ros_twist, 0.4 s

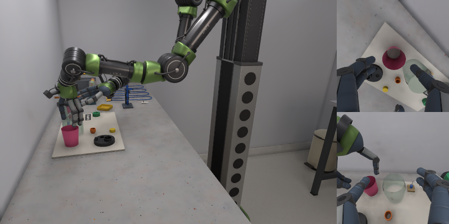R 649 62 1006, 92 15 -35, 16 -99 0, 103, tips 0 -60 146, 12 59 147, -12 59 147. L 688 175 965, 0 0 -100, 57 -82 0, 76, tips 0 47 146, 12 -46 147, -12 -46 147. Base. Camera 583 1108 1312, -28 -90 -33, -96 28 3

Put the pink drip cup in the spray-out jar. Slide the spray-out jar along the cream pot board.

right_twist: {linear: {x: 0.004, y: 0.004, z: -0.047}, angular: {x: 0.00, y: 0.00, z: 0.00}}
right_gripper: {position: 0.102}
right_thumb: {thumb_x: 0.000, thumb_y: 0.000, thumb_z: 0.000}
right_index: {index_x: 0.000, index_y: 0.000, index_z: 0.000}
right_middle: {middle_x: 0.000, middle_y: 0.000, middle_z: 0.000}
left_twist: {linear: {x: 0.000, y: 0.000, z: -0.005}, angular: {x: 0.00, y: 0.00, z: 0.00}}
left_gripper: {position: 0.076}
left_thumb: {thumb_x: 0.000, thumb_y: 0.000, thumb_z: 0.000}
left_index: {index_x: 0.000, index_y: 0.000, index_z: 0.000}
left_middle: {middle_x: 0.000, middle_y: 0.000, middle_z: 0.000}
cmd_vel: {linear: {x: 0.000, y: 0.000}, angular: {z: 0.000}}
